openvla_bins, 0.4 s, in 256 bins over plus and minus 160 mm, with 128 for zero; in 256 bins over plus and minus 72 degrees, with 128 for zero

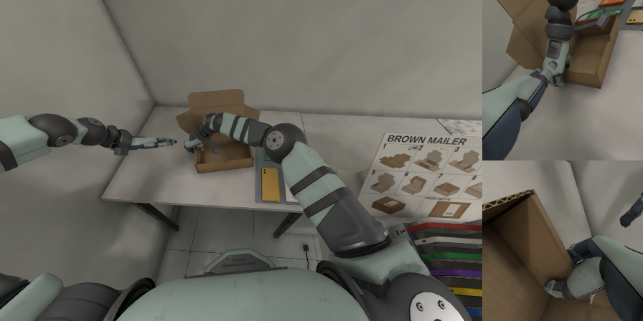R -199 -46 710, -4 35 94, -99 10 -8, 24, tips 13 19 104, 18 56 105, 3 56 105, -10 57 102. L -286 -4 567, 23 74 63, -46 66 -60, 24, tips 47 -87 62, 22 -120 81, 3 -128 86, -15 -121 82. Base. Head -5 54. Camera 1338, 0 -58 -81

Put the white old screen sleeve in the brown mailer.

155 106 86 121 131 132 143 128 123 128 128 134 128 128 134 128 128 134 128 128 128 128 128 128 128 76 128 128 128 128 128 128 128 128 128 128 128 128 128 128 128 128 128
